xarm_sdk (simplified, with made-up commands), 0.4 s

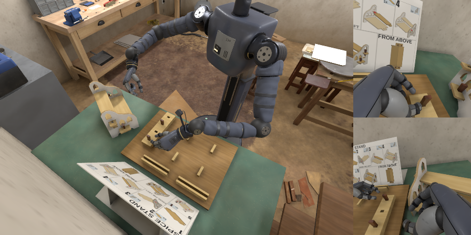R 555 -132 997, -16 72 -67, 98 22 1, 9, tips 15 30 124, 15 64 125, 7 44 74, -10 40 66, -21 39 59. L 606 122 906, 34 -75 -57, -91 -41 0, 10, tips 15 -29 125, 15 -64 126, 6 -44 74, -10 -40 66, -21 -38 59. Base. Camera 773 584 1653, -34 -53 -77, -83 55 -1
right.set_servo_cartesian([555.2, -132.2, 997.0, 179.5, -47.9, 103.2])
right.set_gripper_position(79)
right.move_thumb(14.6, 29.9, 124.0)
right.move_index(15.4, 64.2, 125.3)
right.move_middle(6.7, 43.5, 73.6)
right.move_ring(-9.8, 40.0, 65.7)
right.move_little(-21.4, 39.2, 59.1)
left.set_servo_cartesian([606.5, 122.3, 906.4, -179.6, -55.0, -66.3])
left.set_gripper_position(86)
left.move_thumb(15.0, -29.1, 124.9)
left.move_index(15.3, -64.1, 125.8)
left.move_middle(6.2, -43.7, 74.1)
left.move_ring(-9.6, -40.2, 66.2)
left.move_little(-21.3, -38.5, 59.1)
base.move(0.0, 0.0, 0.0)

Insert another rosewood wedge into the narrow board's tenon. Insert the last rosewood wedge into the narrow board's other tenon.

right.set_servo_cartesian([533.6, -35.0, 983.8, 179.5, -44.3, 109.9])
right.set_gripper_position(80)
right.move_thumb(14.6, 29.8, 124.0)
right.move_index(15.2, 63.6, 125.2)
right.move_middle(6.6, 43.8, 73.5)
right.move_ring(-9.9, 40.2, 65.3)
right.move_little(-20.6, 39.3, 58.3)
left.set_servo_cartesian([606.7, 122.2, 906.3, -179.7, -55.0, -66.2])
left.set_gripper_position(89)
left.move_thumb(15.1, -28.3, 124.9)
left.move_index(15.1, -64.0, 125.7)
left.move_middle(6.5, -43.8, 74.1)
left.move_ring(-9.6, -40.2, 65.9)
left.move_little(-21.1, -38.5, 59.2)
